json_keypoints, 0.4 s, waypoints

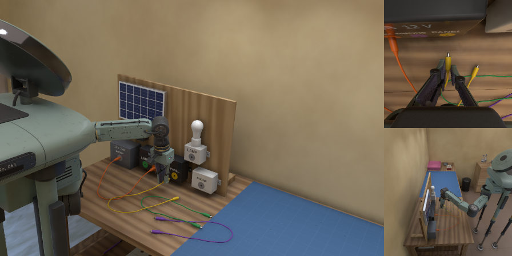R 749 22 61, 14 0 -99, -4 -100 0, 11. Base. Camera -329 -792 809, 79 50 -36, 56 -83 6
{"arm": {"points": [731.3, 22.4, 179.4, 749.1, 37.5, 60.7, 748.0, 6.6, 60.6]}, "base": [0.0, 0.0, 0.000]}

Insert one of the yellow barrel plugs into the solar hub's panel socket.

{"arm": {"points": [740.5, 21.6, 178.2, 757.3, 31.3, 59.3, 757.3, 11.3, 59.4]}}
